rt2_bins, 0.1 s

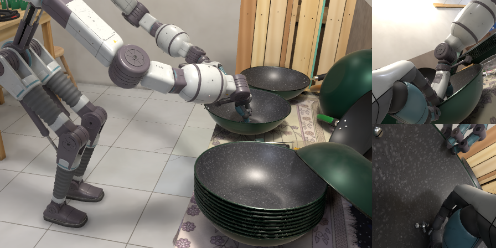R 842 100 558, 37 11 -92, -16 99 6, 0, tips 24 46 134, 27 68 136, 9 54 93. L 699 195 656, 49 -46 -74, -54 51 -67, 0, tips 22 -54 151, 30 -71 153, 6 -72 154. Base. Camera 923 -1478 1347, -20 87 -46, 97 23 2

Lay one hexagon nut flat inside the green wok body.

0 128 128 128 128 128 128 255 129 129 128 128 128 128 128 128 128 128 128 128 128 128 128 255 128 128 128 128 128 128 128 128 128 128 128 128
